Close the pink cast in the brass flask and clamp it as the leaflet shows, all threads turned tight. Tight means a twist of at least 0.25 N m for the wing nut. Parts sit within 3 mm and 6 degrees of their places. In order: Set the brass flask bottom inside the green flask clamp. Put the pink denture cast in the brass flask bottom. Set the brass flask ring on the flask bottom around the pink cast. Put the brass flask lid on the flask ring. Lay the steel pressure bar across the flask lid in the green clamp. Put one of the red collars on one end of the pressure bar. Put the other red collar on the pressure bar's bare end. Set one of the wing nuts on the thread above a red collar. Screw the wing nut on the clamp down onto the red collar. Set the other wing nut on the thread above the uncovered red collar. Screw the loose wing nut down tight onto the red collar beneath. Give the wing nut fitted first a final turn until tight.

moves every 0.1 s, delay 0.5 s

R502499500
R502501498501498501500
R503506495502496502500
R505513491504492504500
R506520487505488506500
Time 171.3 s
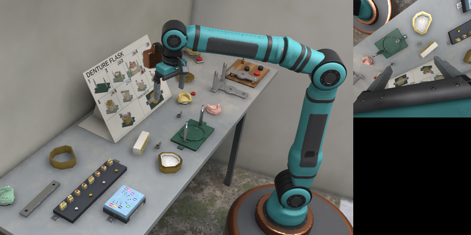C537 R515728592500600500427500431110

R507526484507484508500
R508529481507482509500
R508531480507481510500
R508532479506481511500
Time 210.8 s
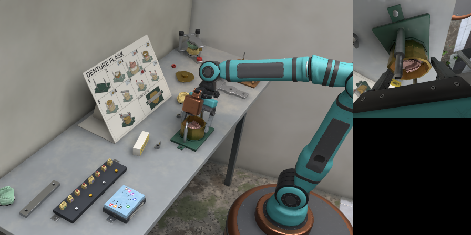C537 R544774605479590463587500451095

R503467547498507501500
R501482557498509501500
R499496564497511502500
R498505567497512502500
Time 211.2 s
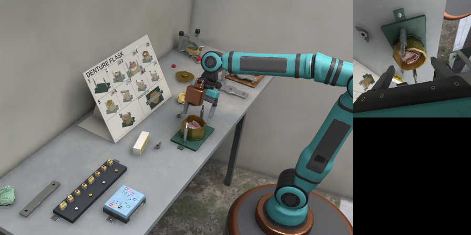C537 R545761609479590463587500450095

R498509568497513502500
R498511569498513502500
R498512569498513503500
R498512569498512503500
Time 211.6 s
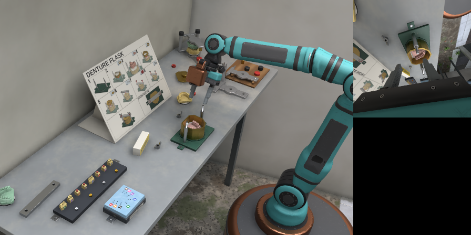C537 R545753626474589463582500442056

R498512569498512503500
R497512569498512503500
R497512570499513503500
R497512570499513503500
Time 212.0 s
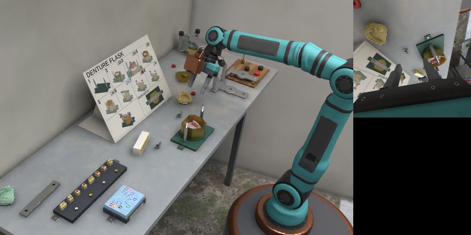C537 R544756649466587464573500431056

R498512569499513503500
R497512569498513503500
R497512569498512503500
R497512567499512503500
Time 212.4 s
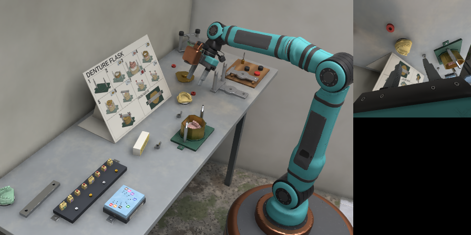C537 R543760672458584466562500422056

R497514563499511503500
R496516556500510503500
R495518541500508502500
R494517526500506502500
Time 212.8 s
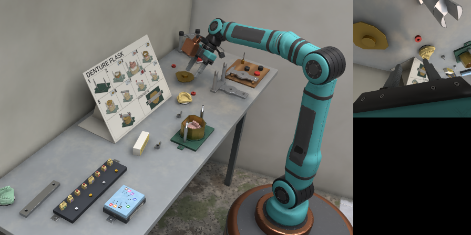C537 R542764695451582471551500414056

R496512512
R498507505
R499503502
hold
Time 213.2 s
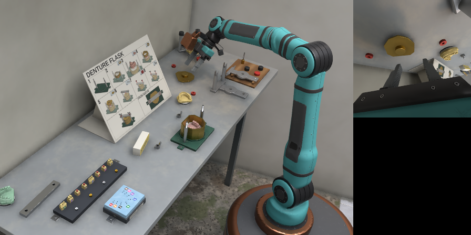C537 R540770715445580476540500409056

hold
hold
hold
hold
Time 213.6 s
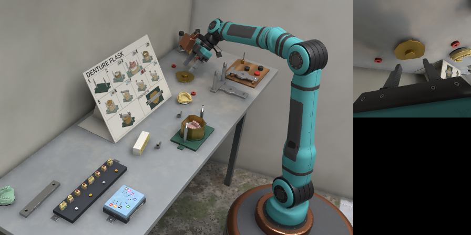C537 R539773718444580477538500407056

hold
R500499498
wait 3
R498504498
R496510497
R494516496
R493518497
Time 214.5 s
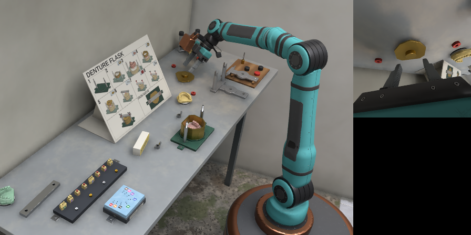C537 R539774718444580477538500407056

R494516497
R495514497
hold
R499504498
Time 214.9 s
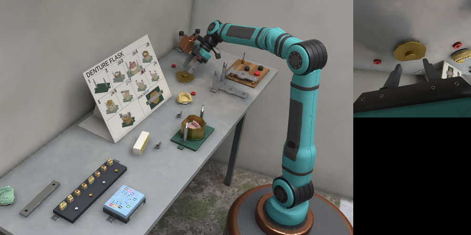C537 R538776718444580477538500407056

hold
hold
R500499499500500500460
R500499499500500500460
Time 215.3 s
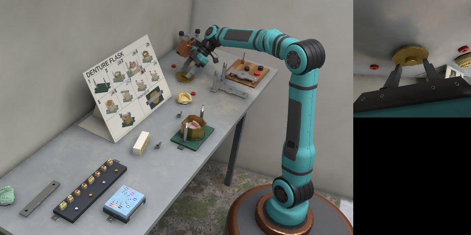C537 R536782717444580477538500407056

R500499499500500500460
R500498499500500500490
R500498499500500500490
R500498499500500500490
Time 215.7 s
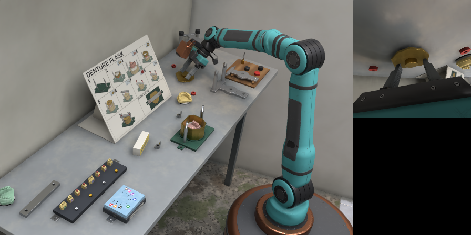C537 R536782717444580477538500407044

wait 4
R501489499
R501477499
R501462498
R501451495501501500500
R501446486500503500500
R501446476500505500500
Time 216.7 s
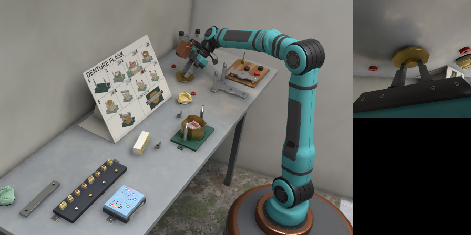C537 R536782717444580477538500407031

R502454462500507500500
R503465450500509501500
R503476440500511501500
R503484436500511501500
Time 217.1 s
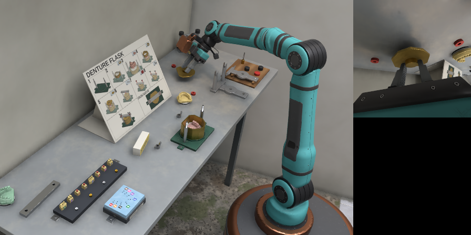C537 R536771716444580478537500407031

R503488434500512500500
R504490434500512500500
R504490433500512500500
R504490433500512501500
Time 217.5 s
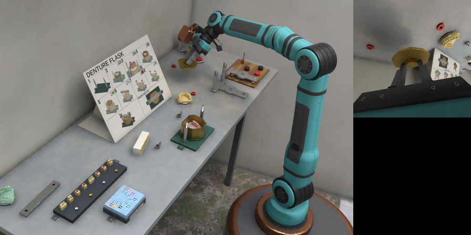C537 R536757704442580482529500404031

R504491433500512501500
R505491433500512500500
R505491433500512500500
R505490433500512500500
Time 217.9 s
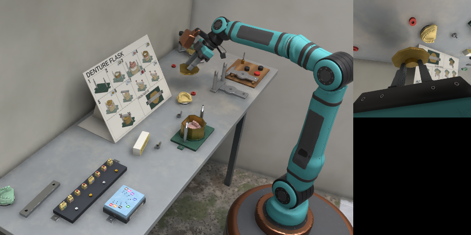C537 R537753682441580491515500401031

R505490434500513501500
R505490434500512501500
R505490435499512501500
R504491436499512501500
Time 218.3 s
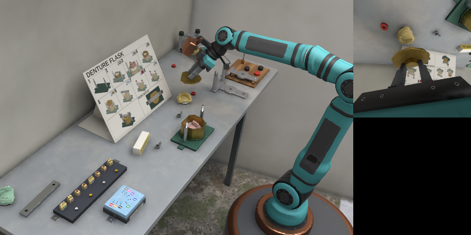C537 R538751660440580500501500400031

R504494437499512501500
R504499440500511501500
R504508447500509501500
R504517456499508500500
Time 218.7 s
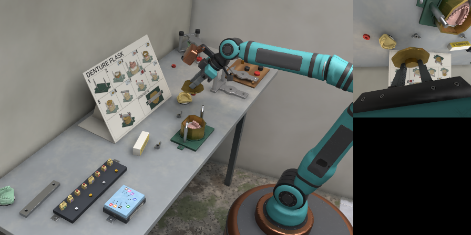C537 R540748638440580509487501401031

R503526468499506500500
R501530479
R501529488
R501524494
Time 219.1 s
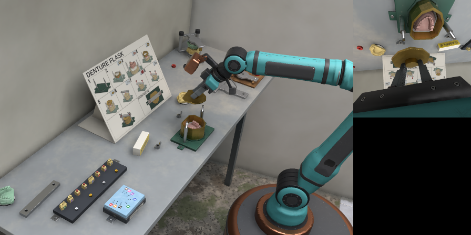C537 R541747618442579517473501404031

R501516497
R501508499
R501503499
hold
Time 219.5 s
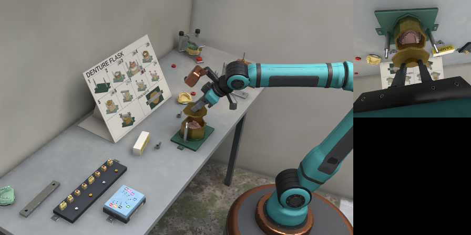C537 R542756607443579520467500406031

R501499499
hold
hold
hold
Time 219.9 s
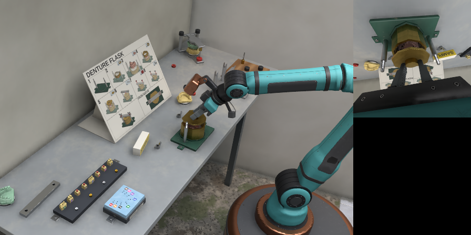C537 R542762607443580520467500406031

R501503500500501500500
R501507500
R501510500
R501509500
R501506499
R501503499
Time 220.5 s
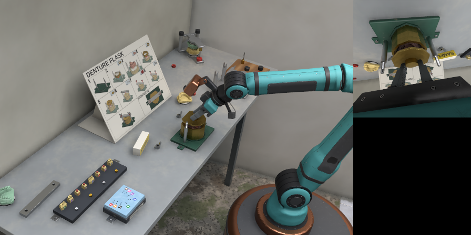C537 R542762607443580520467500406031

hold
hold
hold
hold
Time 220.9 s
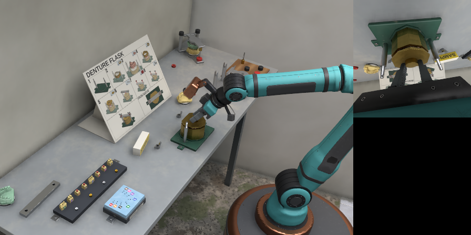C537 R542766607443580520466500406031

hold
R502499500
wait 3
R500500500500500500515
hold
hold
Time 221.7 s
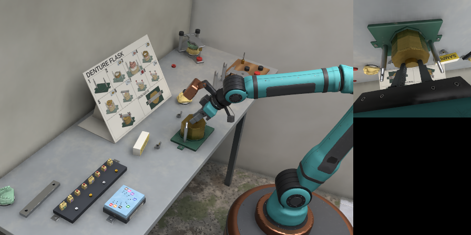C537 R542767607443580520466500406031

hold
R501499499
hold
hold
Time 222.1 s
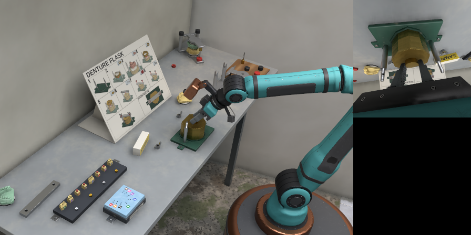C537 R542767607443580520466500406046

R504490498
R507479497
R510464494
R508456490500499500500
R492461480500494500500
R473474470500489500500
R455490463500484500500
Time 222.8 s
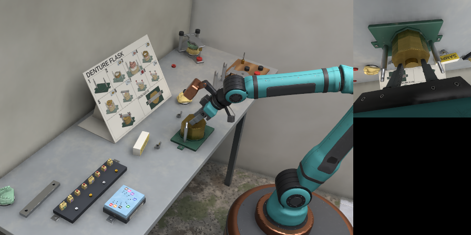C537 R542765607443580520466500406046

R446501460500482501506
R442506459500482501500
R442509459500482501500
R441509459500482501500
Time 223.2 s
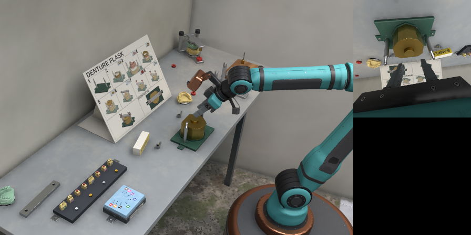C537 R543753603442580518469500405046

R442509459499482501500
R442509459499482502500
R442508459499481502500
R443509459500481501500
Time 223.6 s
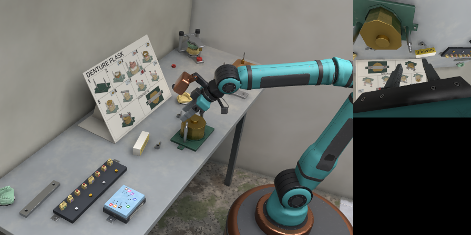C537 R526753590440580507488500401052

R443508460500481501500
R443509460499482501500
R443509460499482501500
R443508459499482501500
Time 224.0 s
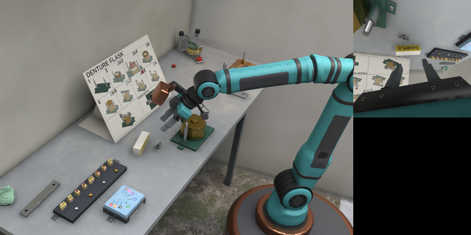C537 R506756576439579495509500400052

R443508460499482502500
R444508460499482502500
R444508460499481501500
R444508460499481501500
